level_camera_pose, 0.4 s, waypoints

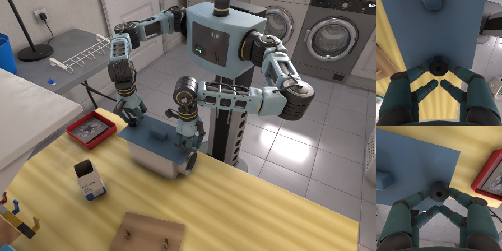R -213 605 672, 2 100 9, -96 -1 28, 27, tips 18 -21 131, 19 22 131, -19 7 127, -19 -6 126. L 7 604 526, 7 100 -5, 57 0 82, 28, tips 18 21 131, 19 -23 131, -19 -9 128, -19 10 128. Base. Camera 756, -1 69 72, 100 1 0
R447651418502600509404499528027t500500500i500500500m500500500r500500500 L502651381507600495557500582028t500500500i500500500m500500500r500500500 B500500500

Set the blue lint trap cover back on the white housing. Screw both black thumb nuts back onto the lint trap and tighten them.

R450651415508600502476500597012t500508498i500487496m500504501r500496501 L497651380500600492600500492013t500497499i500505499m500493503r500507503
